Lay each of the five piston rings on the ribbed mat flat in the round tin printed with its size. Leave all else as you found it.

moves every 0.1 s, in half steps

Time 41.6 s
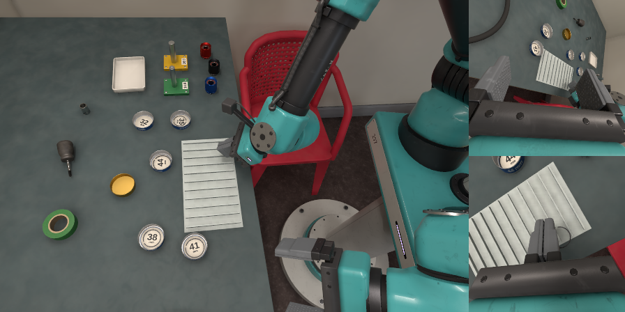C560 R503646333433573514525504597000 L527608257416551521482440578094

R409498542488506502500
R407498542488506502500
R405498543489506504500
R403498544489506504500
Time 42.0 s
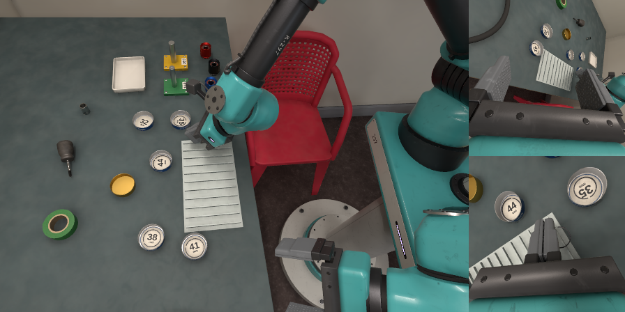C560 R483645343432572511529513595000 L527608257416551521482440578094

R405498543486506503500
R405498543486504503500
R405498543488504502500
R414500540488506502500
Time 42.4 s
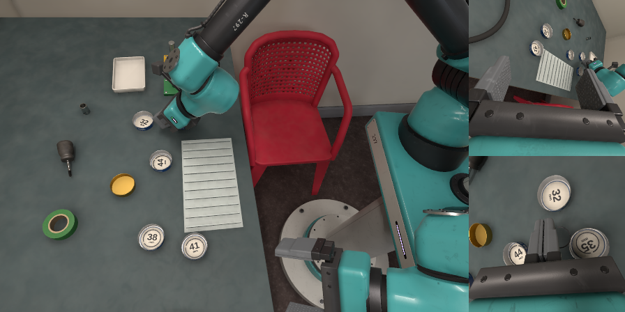C560 R462645352431572507533522592000 L527608257416551521482440578094

R427500533491504503500
R447500524492502503500
R467500514
R485500505
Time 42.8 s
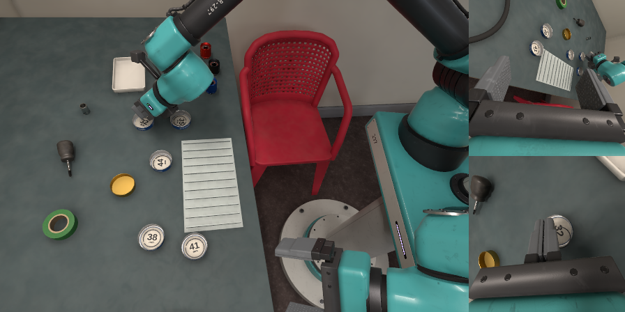C560 R450645358430572505534527590000 L527608257416551521482440578094

hold
hold
hold
hold
R497504497508502497500
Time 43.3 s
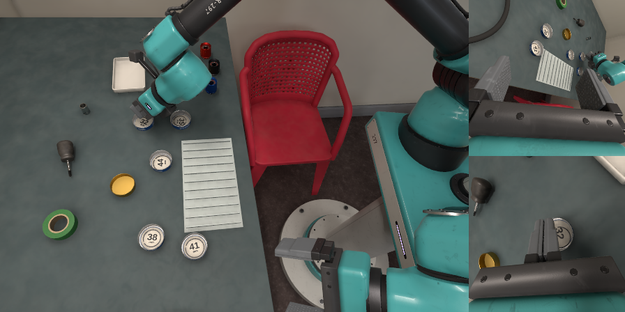C560 R450645358430571505534527590000 L527608257416551521482440578094

R494508494517502494500
R494514494519500493500
R497520497515500495500
R499524498
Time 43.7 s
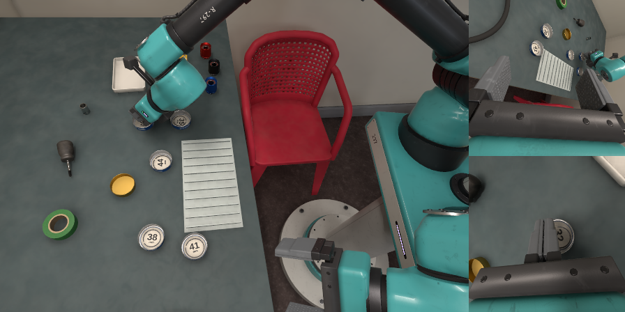C560 R449648357434573514536515592000 L527608257416551521482440578094

R499522498
R500516500
R500510500
R500504500
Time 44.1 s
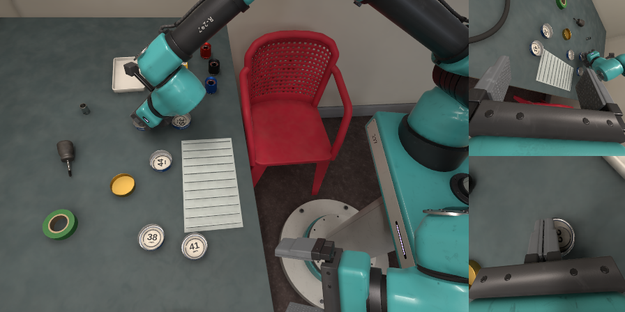C560 R448651357434573514536514592000 L527608257416551521482440578094

R500502500
hold
hold
R500500500500500500510
R500500500500500500509
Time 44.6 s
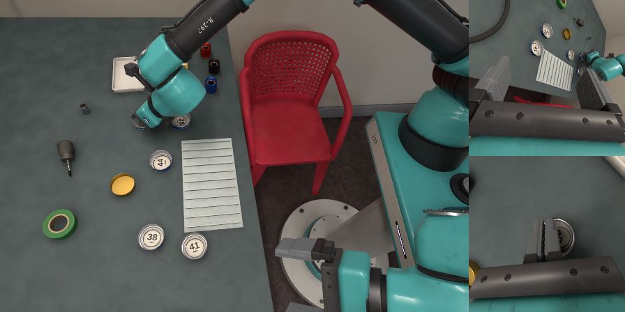C560 R448652357434573514536514592006 L527608257416551521482440578094

hold
hold
R500494500
R500484500
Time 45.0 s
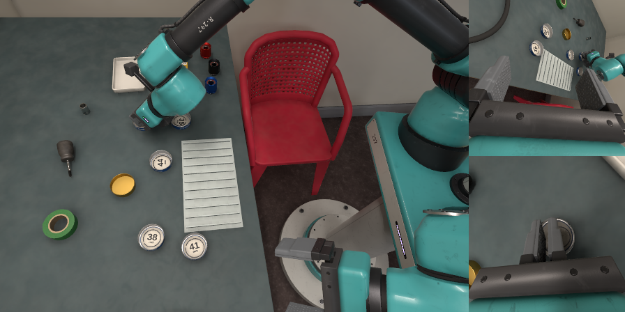C560 R448651357434573514536514592008 L527608257416551521482440578094

R500472500
R500466500
R500470500
hold
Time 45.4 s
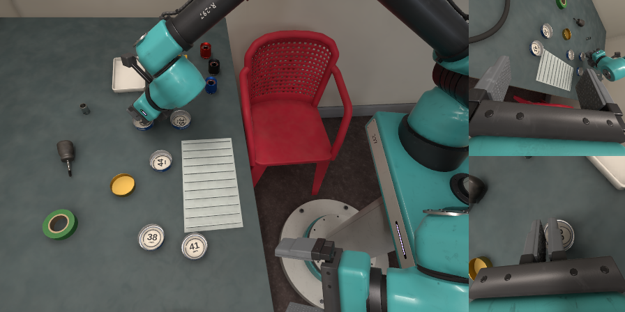C560 R449644357434573514536514592008 L527608257416551521482440578094

R500498500
hold
hold
R506494500502500499540
R515488501503500501540
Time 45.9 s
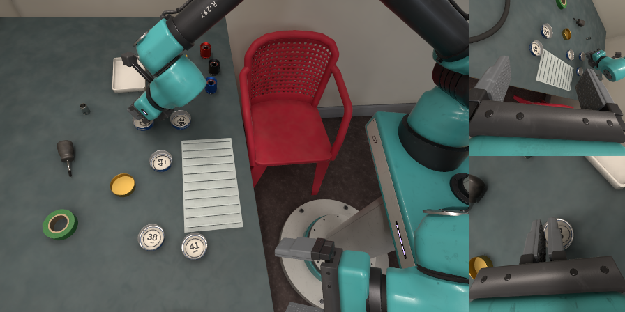C560 R450644357434573515536513592012 L527608257416551521482440578094

R528474501505500502540
R539458503507500502540
R546440503510500503540
R550428503511500502540
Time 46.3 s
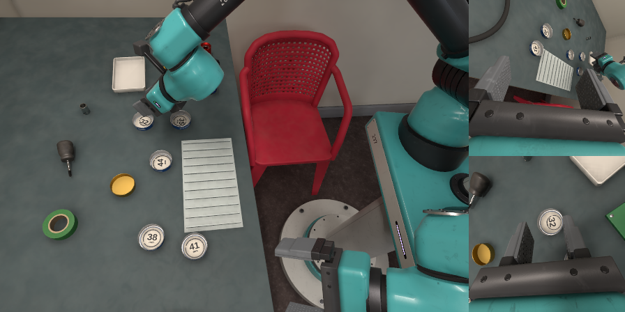C560 R458633357432571519535509593048 L527608257416551521483440578094

R551424501511502502540
R551426501511502502537
R549438501511500502500
R546454503509500501500
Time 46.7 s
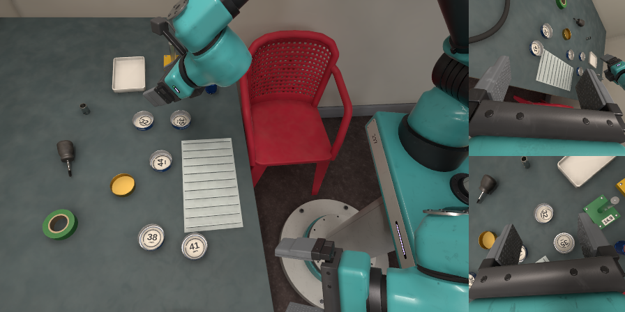C560 R469619358431568525536502593084 L527608257416551521483440578094

R535476502506502500500
R524488502
R511498500503500501500
hold
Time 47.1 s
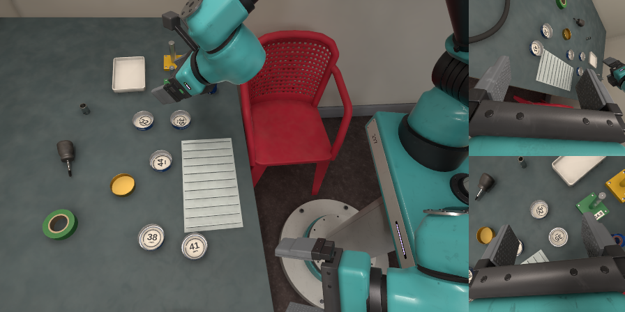C560 R474617358430567527536500593090 L527608257416551521482440578094

hold
hold
hold
hold
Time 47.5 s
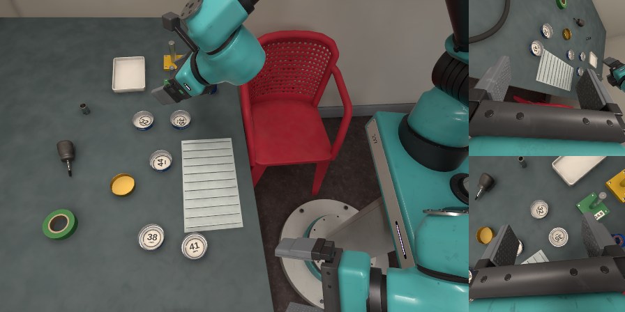C560 R474617358430567527536500593090 L527608257416551521482440578094

hold
hold
hold
hold
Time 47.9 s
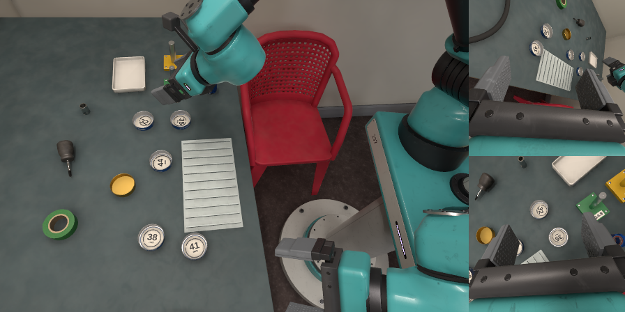C560 R474617358430567527536500593090 L527608257416551521482440578094

done
